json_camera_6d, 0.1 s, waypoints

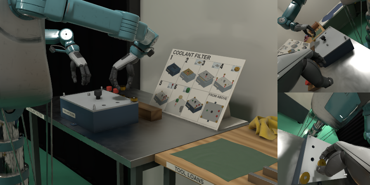R -65 -25 1593, 1 97 25, -99 3 -10, 22, tips 15 28 124, 23 64 125, 6 66 125. L -275 -53 1827, 0 97 24, -74 -16 66, 50, tips 15 -14 124, 22 -79 125, 4 -79 125. Base. Camera 511, 0 -97 -24
{"right": {"position": [-0.065, -0.025, 1.593], "rotation": [0.103, 0.249, -0.963, -0.995, 0.031, -0.098], "gripper": 0.022, "thumb": [0.015, 0.028, 0.124], "index": [0.023, 0.064, 0.125], "middle": [0.006, 0.066, 0.125]}, "left": {"position": [-0.275, -0.053, 1.827], "rotation": [-0.677, 0.175, -0.715, -0.736, -0.162, 0.657], "gripper": 0.050, "thumb": [0.015, -0.014, 0.124], "index": [0.022, -0.079, 0.125], "middle": [0.004, -0.079, 0.125]}, "base": [0.000, 0.000, 0.000]}

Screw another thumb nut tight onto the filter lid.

{"right": {"position": [-0.092, -0.018, 1.560], "rotation": [0.400, 0.226, -0.888, -0.917, 0.099, -0.387], "gripper": 0.007, "thumb": [0.016, 0.047, 0.118], "index": [0.022, 0.057, 0.123], "middle": [0.005, 0.056, 0.121]}, "left": {"position": [-0.275, -0.053, 1.827], "rotation": [-0.680, 0.173, -0.712, -0.733, -0.161, 0.661], "gripper": 0.051, "thumb": [0.015, -0.015, 0.124], "index": [0.022, -0.079, 0.125], "middle": [0.004, -0.079, 0.126]}, "base": [0.000, 0.000, 0.000]}
